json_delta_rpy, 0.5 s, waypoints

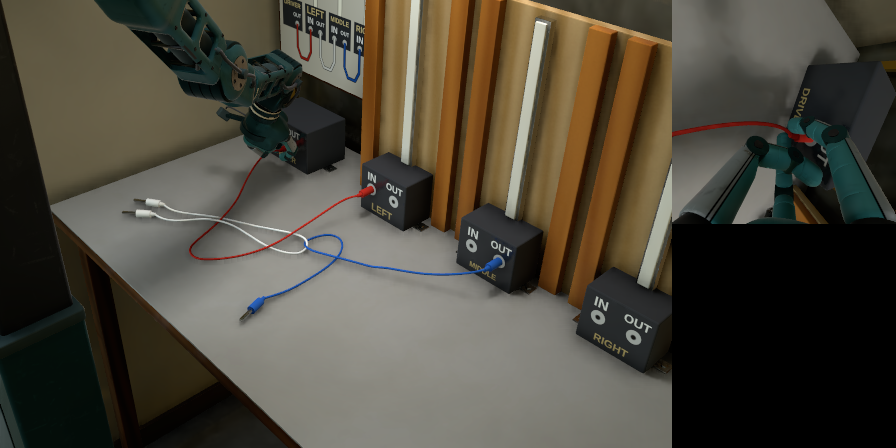R 547 302 871, 48 31 -82, 88 -17 45, 20, tips 0 29 105, 12 7 153, -11 6 153. Base. Camera -310 -823 1638, 56 61 -56, 74 -67 1

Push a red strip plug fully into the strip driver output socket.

{"arm": {"position": {"x": 0.8, "y": 0.5, "z": 0.4}, "grip": 0.22, "thumb": {"thumb_x": 0.0, "thumb_y": -0.4, "thumb_z": -0.5}, "index": {"index_x": 7.2, "index_y": 3.5, "index_z": 1.4}, "middle": {"middle_x": -8.9, "middle_y": 5.5, "middle_z": -0.7}}}
